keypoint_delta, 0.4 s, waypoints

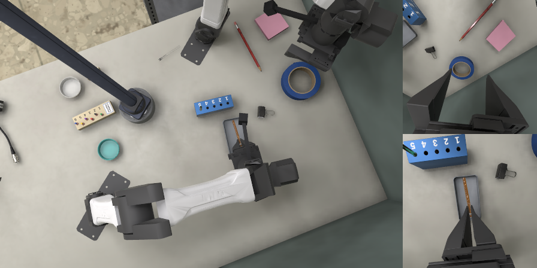R 118 874 55, 0 95 32, 95 -10 29, 6. L 242 755 301, 3 100 -2, 49 0 87, 75. Camera 930, 1 100 9, 100 -1 0

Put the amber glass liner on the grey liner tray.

R509503497490496504483501498 L500500500
